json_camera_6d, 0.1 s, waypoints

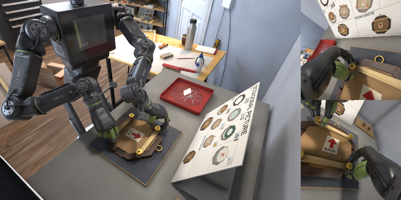R -166 144 728, -3 77 64, 65 50 -57, 28, tips 14 26 125, 24 68 125, 6 68 125, -10 40 66, -21 39 60. L 31 121 765, -3 77 63, -97 13 -21, 28, tips 15 -26 125, 24 -68 126, 6 -68 125, -10 -40 66, -22 -39 60. Base. Camera 632, 4 -77 -64
{"right": {"position": [-0.166, 0.144, 0.728], "rotation": [0.762, -0.395, 0.513, 0.647, 0.504, -0.572], "gripper": 0.028, "thumb": [0.014, 0.026, 0.125], "index": [0.024, 0.068, 0.125], "middle": [0.006, 0.068, 0.125], "ring": [-0.010, 0.040, 0.066], "little": [-0.021, 0.039, 0.060]}, "left": {"position": [0.031, 0.121, 0.765], "rotation": [0.238, 0.623, -0.745, -0.971, 0.125, -0.205], "gripper": 0.028, "thumb": [0.015, -0.026, 0.125], "index": [0.024, -0.068, 0.126], "middle": [0.006, -0.068, 0.125], "ring": [-0.010, -0.040, 0.066], "little": [-0.022, -0.039, 0.060]}, "base": [0.000, 0.000, 0.000]}

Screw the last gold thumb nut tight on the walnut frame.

{"right": {"position": [-0.166, 0.144, 0.728], "rotation": [0.762, -0.394, 0.514, 0.646, 0.507, -0.570], "gripper": 0.027, "thumb": [0.015, 0.028, 0.125], "index": [0.025, 0.068, 0.125], "middle": [0.006, 0.067, 0.125], "ring": [-0.010, 0.040, 0.065], "little": [-0.021, 0.039, 0.060]}, "left": {"position": [0.031, 0.121, 0.766], "rotation": [0.225, 0.629, -0.744, -0.974, 0.116, -0.197], "gripper": 0.025, "thumb": [0.015, -0.029, 0.125], "index": [0.024, -0.065, 0.126], "middle": [0.006, -0.068, 0.125], "ring": [-0.010, -0.040, 0.066], "little": [-0.021, -0.039, 0.058]}, "base": [0.000, 0.000, -0.001]}
